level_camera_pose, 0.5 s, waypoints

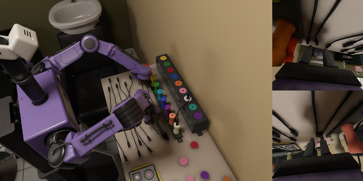R 35 964 507, 43 71 -56, 79 0 61, 20. L -94 964 941, -29 71 65, -92 0 -40, 38. Base. Camera 1006, -8 77 64, 99 10 0
R509741377543571444579500561020 L476741485471571565408500460038 B500500500

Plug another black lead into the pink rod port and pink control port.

R508747377
